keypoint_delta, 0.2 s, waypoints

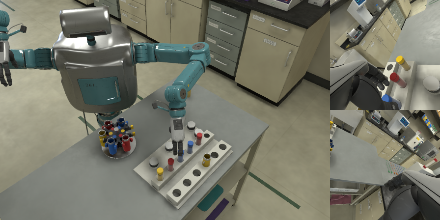R -629 694 911, 0 100 0, 11 0 -99, 96, tips 15 -12 123, 21 106 124, 4 106 125. L 46 891 687, -1 100 0, -16 0 99, 39, tips 15 -20 124, 22 -74 125, 4 -74 125. Base. Camera 1016, 0 70 71, 100 -1 0

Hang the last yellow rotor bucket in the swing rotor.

R500500500t500500500i500500500 L555505491498500504506500496t500500500i500500500m500500500 B500500500
